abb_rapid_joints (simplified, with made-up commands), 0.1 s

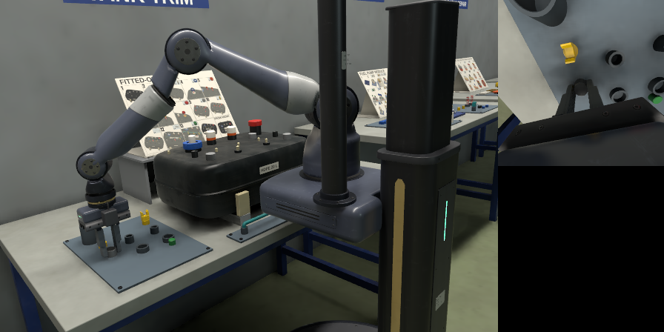R joints -56 70 59 0 51 56, 384 476 17, 0 -1 -100, 0 -100 1, 24. Torso joints 495. Base. Camera -521 791 447, 73 -64 -26, -67 -74 -7
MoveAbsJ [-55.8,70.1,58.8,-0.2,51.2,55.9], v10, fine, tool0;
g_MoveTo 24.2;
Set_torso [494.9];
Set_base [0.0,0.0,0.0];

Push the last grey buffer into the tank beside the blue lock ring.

MoveAbsJ [-55.7,69.6,59.0,-0.2,51.4,55.9], v20, fine, tool0;
g_MoveTo 0.0;
Set_base [0.0,0.1,0.0];
